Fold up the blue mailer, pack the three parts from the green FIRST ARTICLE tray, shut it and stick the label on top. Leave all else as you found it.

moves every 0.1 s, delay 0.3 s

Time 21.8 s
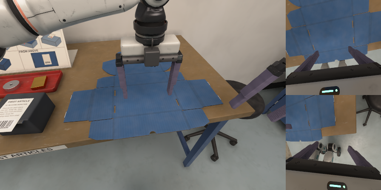C546 R576579306466594499594534491128e635540246 L503576321500600500600500510128e434519293 E494546

R475502504500494499500e493500523
R477501504500495498500e492496523
R480500504501495497500e492493521
R483500503501495496500e492491520
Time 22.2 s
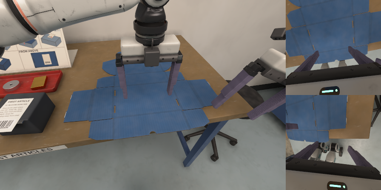C546 R562580308465594495594535499128e632541257 L503575321500600500600500510128e434518293 E494546

R485499502501495495500e491488518 Le500500500
R488499502502496495500e491486515
R491499503502497494500e492486513
R493499503502497494500e492485512
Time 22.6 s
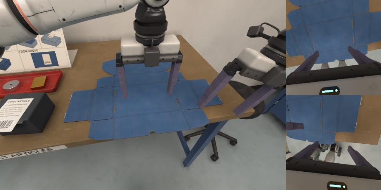C546 R555580310471595494595530506128e628537266 L503575321500600500600500510128e434518293 E494546

R495498503502498494500e492484510
R497498502502498494500e493485508
R498498502502499495500e494487506
R499498502502499495500
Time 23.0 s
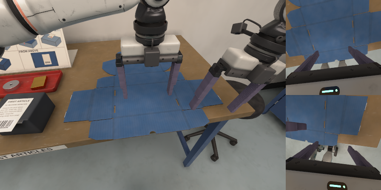C546 R551580311480598495597520511128e624530272 L503575321500600500600500510128e434518293 E494546

R501499502501499496500e495489504
R501499502501500497500
R500498502501500498500
hold
